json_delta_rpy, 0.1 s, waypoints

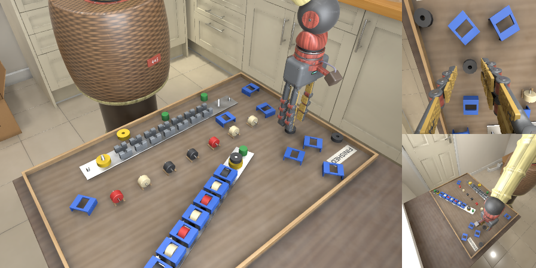R 712 14 59, -1 0 -100, -31 -95 0, 44. Base. Camera 940 -641 599, -48 57 -67, 78 63 -2

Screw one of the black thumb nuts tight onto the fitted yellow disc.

{"arm": {"position": {"x": -0.2, "y": -0.5, "z": 0.0}, "rotation": {"roll": 0.0, "pitch": 0.0, "yaw": -0.1}}, "base": {"forward": 0.5, "left": 0.0, "turn_left": 0.0}}
